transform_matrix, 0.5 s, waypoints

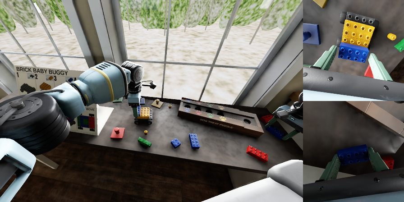R 343 -681 825, -1 -1 -100, 100 10 -1, 62. L 610 -47 876, 0 0 -100, -97 26 -1, 75. Base. Camera 204 -21 1292, 72 -18 -67, -25 -97 0
right matrix: -0.098 0.995 -0.013 0.343 0.995 0.098 -0.008 -0.681 -0.006 -0.014 -1.000 0.825; gripper: 0.062
left matrix: -0.255 -0.967 0.005 0.610 -0.967 0.255 -0.003 -0.047 0.002 -0.005 -1.000 0.876; gripper: 0.075
base: 0.000 0.000 0.000

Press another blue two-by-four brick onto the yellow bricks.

right matrix: -0.066 0.998 -0.009 0.368 0.998 0.065 -0.008 -0.622 -0.007 -0.009 -1.000 0.898; gripper: 0.053
left matrix: -0.256 -0.967 0.000 0.573 -0.967 0.256 0.000 0.030 0.000 0.000 -1.000 0.920
